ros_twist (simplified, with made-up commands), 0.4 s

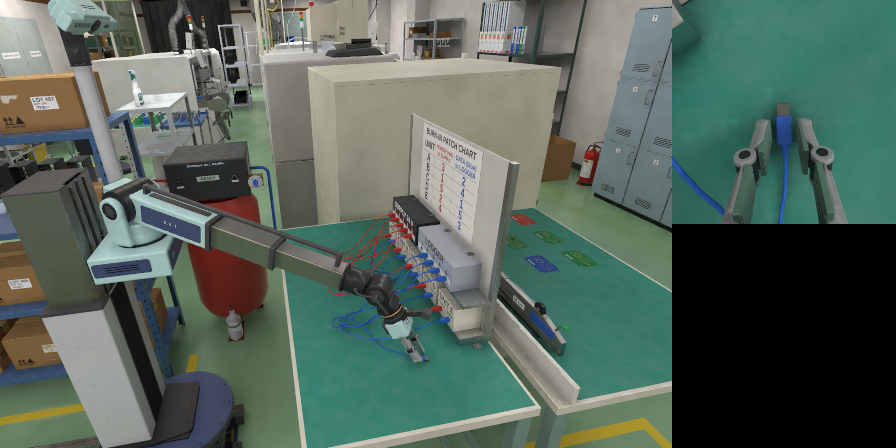R 853 -462 23, 43 -25 -87, -51 -86 -1, 24. Base. Camera 505 -1264 861, 14 89 -44, 98 -18 -4

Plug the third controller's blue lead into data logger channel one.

twist: {linear: {x: 0.000, y: -0.001, z: -0.001}, angular: {x: 0.00, y: 0.00, z: 0.00}}
gripper: {position: 0.000}
cmd_vel: {linear: {x: 0.000, y: 0.000}, angular: {z: 0.000}}
